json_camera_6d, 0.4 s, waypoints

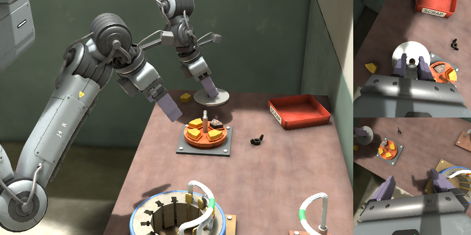R -30 -30 1041, 46 61 64, 48 43 -76, 94. L 104 -83 1423, 47 72 51, 19 48 -85, 31. Base. Camera 740, -3 -87 -50
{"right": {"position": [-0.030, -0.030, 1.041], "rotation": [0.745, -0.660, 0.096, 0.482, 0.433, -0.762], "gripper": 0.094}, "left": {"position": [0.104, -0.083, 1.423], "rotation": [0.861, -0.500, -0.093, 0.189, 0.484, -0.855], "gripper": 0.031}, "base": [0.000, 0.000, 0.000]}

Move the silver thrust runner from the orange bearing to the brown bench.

{"right": {"position": [-0.030, -0.030, 1.042], "rotation": [0.752, -0.651, 0.104, 0.482, 0.435, -0.761], "gripper": 0.094}, "left": {"position": [0.110, -0.047, 1.470], "rotation": [0.842, -0.538, -0.041, 0.260, 0.472, -0.843], "gripper": 0.000}, "base": [0.000, 0.000, 0.000]}
